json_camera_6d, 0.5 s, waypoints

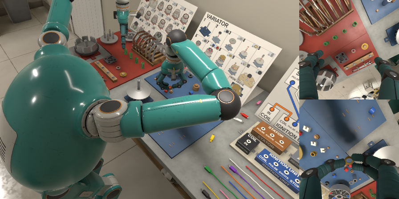R 87 -50 1005, -3 70 72, -100 0 -4, 12, tips 0 -16 129, 12 13 131, -12 13 131. L -127 -303 1160, -4 71 71, 6 71 -70, 122, tips 0 70 146, 12 -69 147, -12 -69 147. Base. Camera 1644, 4 -70 -71
{"right": {"position": [0.087, -0.050, 1.005], "rotation": [0.027, 0.718, -0.695, -0.999, -0.004, -0.043], "gripper": 0.012, "thumb": [0.000, -0.016, 0.129], "index": [0.012, 0.013, 0.131], "middle": [-0.012, 0.013, 0.131]}, "left": {"position": [-0.127, -0.303, 1.160], "rotation": [0.997, -0.011, 0.072, 0.058, 0.709, -0.703], "gripper": 0.122, "thumb": [0.000, 0.070, 0.146], "index": [0.012, -0.069, 0.147], "middle": [-0.012, -0.069, 0.147]}, "base": [0.000, 0.000, 0.000]}

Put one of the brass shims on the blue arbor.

{"right": {"position": [-0.046, -0.095, 1.017], "rotation": [0.231, 0.701, -0.674, -0.972, 0.140, -0.187], "gripper": 0.000, "thumb": [0.000, -0.013, 0.127], "index": [0.012, 0.010, 0.129], "middle": [-0.012, 0.010, 0.129]}, "left": {"position": [-0.127, -0.303, 1.160], "rotation": [0.997, -0.011, 0.072, 0.059, 0.709, -0.703], "gripper": 0.122, "thumb": [0.000, 0.070, 0.146], "index": [0.012, -0.069, 0.147], "middle": [-0.012, -0.069, 0.147]}, "base": [0.000, 0.000, 0.000]}
